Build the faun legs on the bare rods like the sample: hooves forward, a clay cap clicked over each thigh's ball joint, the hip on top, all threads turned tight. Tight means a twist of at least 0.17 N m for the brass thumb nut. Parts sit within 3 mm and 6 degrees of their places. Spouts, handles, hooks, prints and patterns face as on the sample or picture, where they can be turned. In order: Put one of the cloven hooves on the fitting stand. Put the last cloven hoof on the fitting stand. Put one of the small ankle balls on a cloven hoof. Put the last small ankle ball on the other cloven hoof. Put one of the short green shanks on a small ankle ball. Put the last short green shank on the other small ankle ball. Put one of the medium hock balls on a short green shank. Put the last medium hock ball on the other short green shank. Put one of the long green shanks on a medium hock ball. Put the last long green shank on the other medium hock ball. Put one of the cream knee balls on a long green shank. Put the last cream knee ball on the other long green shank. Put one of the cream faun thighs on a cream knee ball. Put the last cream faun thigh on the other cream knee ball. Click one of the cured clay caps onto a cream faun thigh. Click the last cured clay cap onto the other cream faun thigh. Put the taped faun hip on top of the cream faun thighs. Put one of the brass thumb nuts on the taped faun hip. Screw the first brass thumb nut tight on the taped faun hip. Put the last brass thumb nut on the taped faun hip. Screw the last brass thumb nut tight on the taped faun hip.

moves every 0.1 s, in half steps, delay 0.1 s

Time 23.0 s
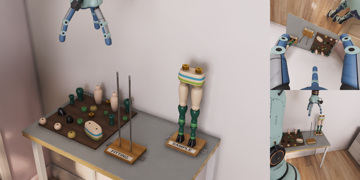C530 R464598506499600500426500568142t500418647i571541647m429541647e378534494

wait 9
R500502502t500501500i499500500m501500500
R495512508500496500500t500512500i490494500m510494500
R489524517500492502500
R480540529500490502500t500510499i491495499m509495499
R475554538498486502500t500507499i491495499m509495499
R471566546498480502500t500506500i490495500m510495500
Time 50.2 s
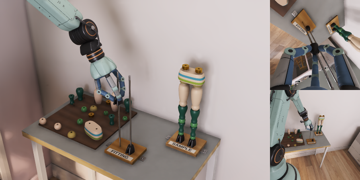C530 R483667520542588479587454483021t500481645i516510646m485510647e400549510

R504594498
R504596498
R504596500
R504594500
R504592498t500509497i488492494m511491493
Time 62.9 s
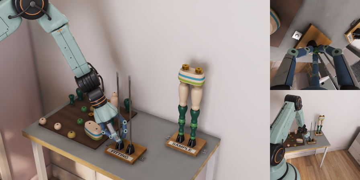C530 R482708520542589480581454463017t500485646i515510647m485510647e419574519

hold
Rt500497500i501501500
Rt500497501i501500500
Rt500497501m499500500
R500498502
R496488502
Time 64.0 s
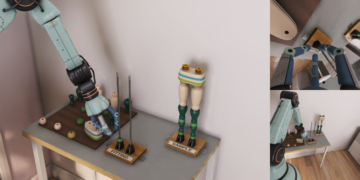C530 R472702529540590481579456458027t500478646i519511647m481511647e412568523

R488492587519528513500
R492494590519528513500
R494492590519528515500
R492492590517530515500
R492494588517530515500
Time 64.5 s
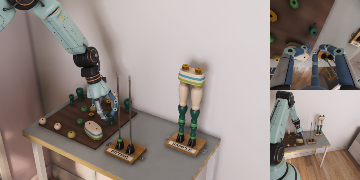C530 R469699553523596488568475432027t500478646i519511647m481511647e409571531

R492498586515530517500
R493508576515530517500
R496518568513530517500
R496534554511530517500
R495546540511528515500
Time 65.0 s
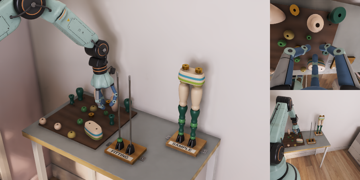C530 R467703574506600495548493413027t500478646i519511647m481511647e412583537

R496542526509520511500
R499530512506512506500
R500516504502506504500
hold
hold
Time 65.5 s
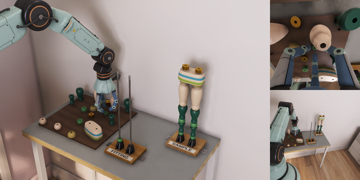C530 R467710578499600499538500408027t500478646i519511647m481511647e415591539

R500512498502500498500
R500524498
R498526500
R500522502
R500514500
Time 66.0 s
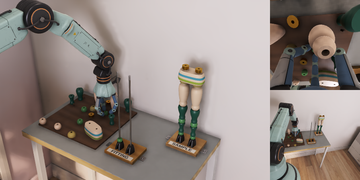C530 R467715578500600500538500408027t500478646i519511647m481511647e416594539

hold
Rt500505500i496497500m504497500
R500502500
Rt500505500i496497500m504497500
Rt500505500i495497500m505497500
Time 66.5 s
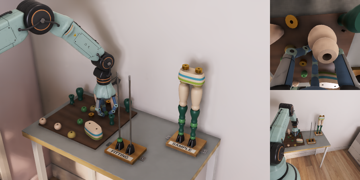C530 R467716578500600500538500408019t500483647i516509647m485509647e416594539

Rt500503500
Rt500502499i496498498m504498498
Rt500507496i490494494m510495494
Rt500512493i485491490m515492490
Rt500513493i484490490m516491490
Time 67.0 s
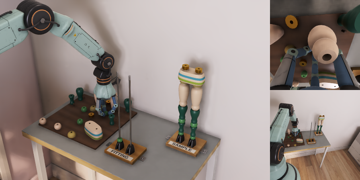C530 R467716578500600500538500408014t500485646i514508646m487507646e416594539

Rt500512494m515492491
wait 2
R500488500
R500472498
R505448490
R509426481500502500500
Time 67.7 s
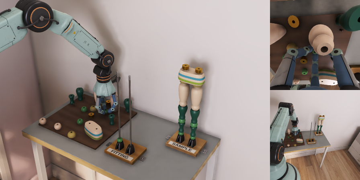C530 R467710577500600500538500408014t500485646i514508646m487507646e415589538

R514414467
R519410455500504500500
R521408451
R521410451498504502500
R521410451
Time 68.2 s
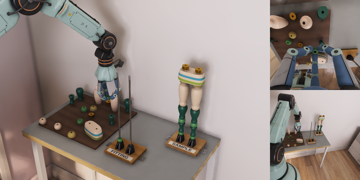C530 R472685565500600500535500406014t500485646i514508646m487507646e412572528

R521408449500502500500
R521408451500504500500
R521410451
R521410451498504500500
R521410453
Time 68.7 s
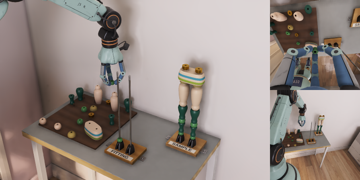C530 R478660552500600501532500405014t500485646i514508646m487507646e407559517

R521410451500504502500
R523414447500504502500
R528422440
R531432430498504500500
R533448420
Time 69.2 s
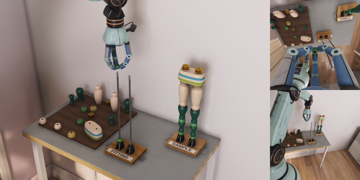C530 R484637535500600500529501404014t500485646i514508646m487507646e405553508

R538462412500504500500
R538482414500504500500
R533496422
R524502445498502500500
R514502467
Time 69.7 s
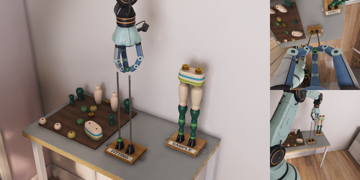C530 R493632514500600501526501404014t500485646i514508646m487507646e409554499

R505502486
Ri485490491m514491492
R500500500
hold
R500502500
R500506500502500498500
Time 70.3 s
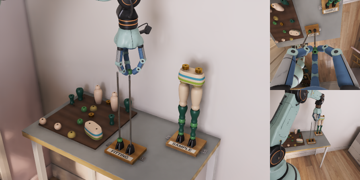C530 R494632512500600500526500403014t500485646i514508646m487507646e410554499

R500510500
R500512500502500498500
R500516502502500500500
R500524500504500504500
R502534498505500510500
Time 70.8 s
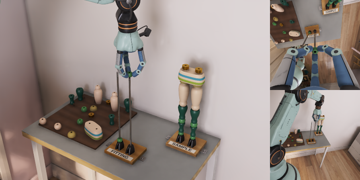C530 R494635513500600502526502403014t500485646i514508646m487507646e410555498

R504540498511500519500
R504542498516500525500
R504542496518498529500
R504542496520498529500
R504544498520500529500
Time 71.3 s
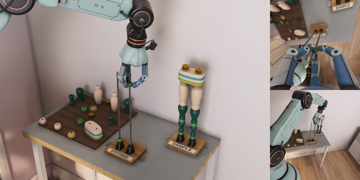C530 R494646512480597515525520405014t500484646i513508646m486507646e424570495

R504546498518500529500i487490492m515493492
R502556498513500523500
R500570500509500515500
R498582502t500514493i489491494m516495492
R498592502
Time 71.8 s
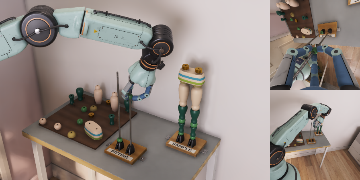C530 R495660512461588527519536409014t500483647i512507644m486506646e434589491

R498596502
R498600502
R498600502
R498596502t500515492m514493492
R498594502
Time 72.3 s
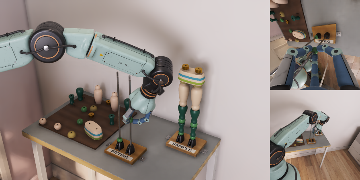C530 R495686512461588527519536409015t500483647i514506645m487507646e438602492

R498590502
R500572502
R500554502
R498536502500500500500
R498524502
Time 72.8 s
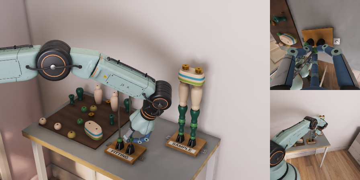C530 R494704512461588527519536409015t500483647i514506645m487506645e440614492

R500514502i488493495
hold
hold
R498504502t500515492m513492493
hold
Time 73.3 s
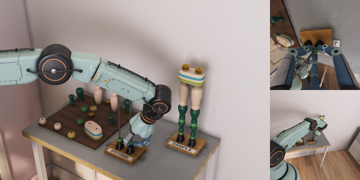C530 R494706512461588527519536409015t500484646i514506645m487507646e440615492

hold
R500508502
R500510502t500512494i491494496m510494494
R500510500t500504498i497498499m504498498
R502506498t500499500i501500500m500501500
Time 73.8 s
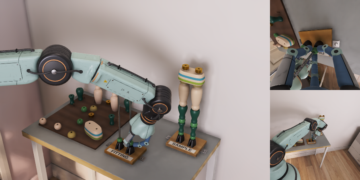C530 R495707512461588527519536409015t500483646i513507645m486506646e440616492

R502504498t500497500i503502501m498502500
R504504498t500497500i505503501m497502500
hold
Ri503502501m498501500
Ri501502501m499502500
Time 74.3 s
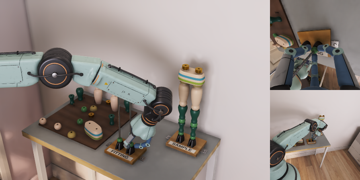C530 R495708512461588527519537409023t500479647i517508645m483508646e440618491

Rt500499500i501502501m499502500
R500496500
R504486498
R508474497
R519452489498500500500
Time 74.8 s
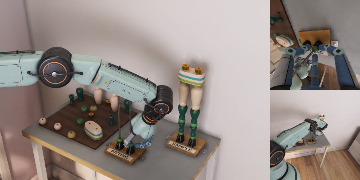C530 R496704511461588527519536409026t500478647i518510646m481510646e440617491

R529430482496500498500t500495500i505503501m496503501
R525410484494500496500
R513400491490500493500
R506392496488498493500i502501500m498501500
R504392496488498493500
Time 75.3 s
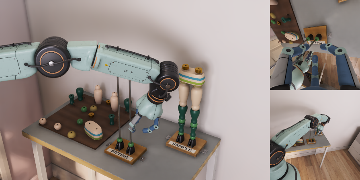C530 R502680508465592521521529407036t500473647i523513647m478513647e438604491

R506392496488500493500
R506392494489500491500
R506394496487500491500
R504390500486500493500
R497394508486498493500
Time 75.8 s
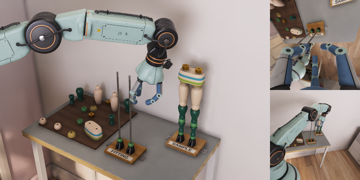C530 R503650507473596510523516404037t500473647i523513647m477513647e434589493

R491398517487498491500
R477410541485500489500
R464430562483500489500
R451458579485500489500
R444488589487500491500
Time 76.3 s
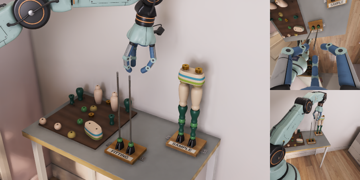C530 R496628519483598495524499403037t500473647i523513647m477513647e422570503

R444518587487498491500
R448540585487498489500
R457560573487500491500
R464578562487500491500
R473592550487500491500
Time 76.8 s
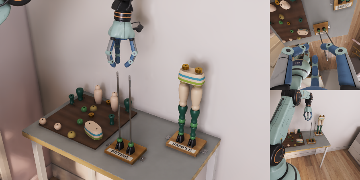C530 R483641540491598481524484404037t500473647i523513647m477513647e411563516

R477598541489500489500
R482602533489500489500
R486604529489500491500
R488606527489500491500
R488606527489498491500
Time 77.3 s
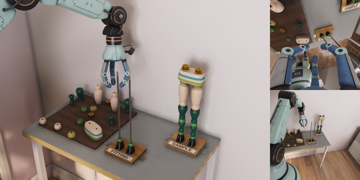C530 R479669549500595470522471407037t500473647i523513647m477513647e412572527

R486604527489498491500
R486600527491500491500
R486592531491500491500
R484582533491500491500
R486556527494498494500
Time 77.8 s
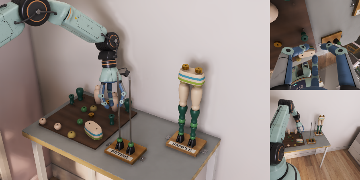C530 R475696557507591460520459411037t500473647i523513647m477513647e414589538

R491534519496498496500
R495514510
hold
hold
hold
R502508500
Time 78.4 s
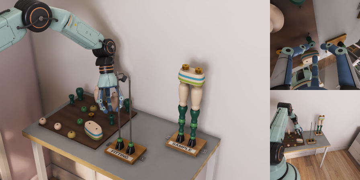C530 R474700560509590458520457412037t500473647i523513647m477513647e414593541

R502518500
R500530500
R500536500
R500530500
R500520500
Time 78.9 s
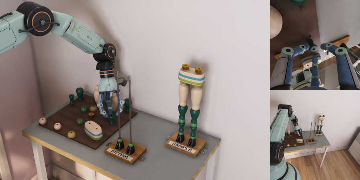C530 R474707560509590458520457412037t500473647i523513647m477513647e415598542

R500508500
hold
Rt500506500i495497500m505497500
hold
Rt500506500i495497500m505497500
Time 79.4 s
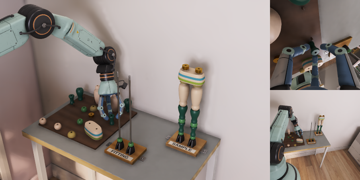C530 R474709560509590458520457412029t500478647i520511647m480511647e415599542

Rt500506500i495497500m505497500
Rt500506500i495497500m505497500
Rt500501500i497499500m503499500
Rt500504498i494497497m506496497
Rt500508495i489493493m511493493
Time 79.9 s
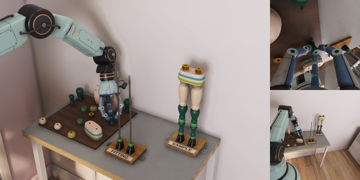C530 R474709560509590458520457412022t500481647i517510648m483510648e415599542

Rt500512494i485491491m515491491
Ri486493492m514492492
hold
Ri487493493m513493493
hold
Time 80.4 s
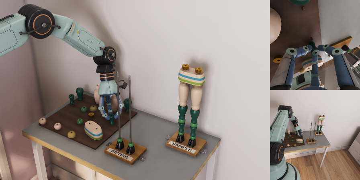C530 R474709559509590458520457412020t500482646i516508646m484509646e415599542

R500498500
R500490500
R500476498
R500450494500498500500
R503428490502494502500
R505414480502490502500
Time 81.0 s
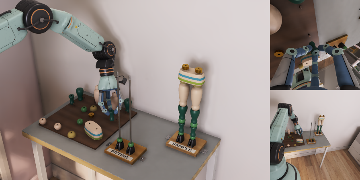C530 R474698558510591459522458412020t500482646i516508646m484509646e413590540

R506408472500486500500
R506402468500484500500
R506402468500484502500
R508404468500484502500
R508406470500484500500
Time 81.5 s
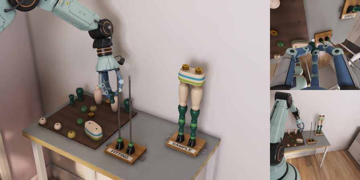C530 R476672550515591462535459416020t500482646i516508646m484509646e407569531

R506404470500484500500
R506404470500484500500
R508404468500484500500
R508404468500484502500
R506406470498484502500
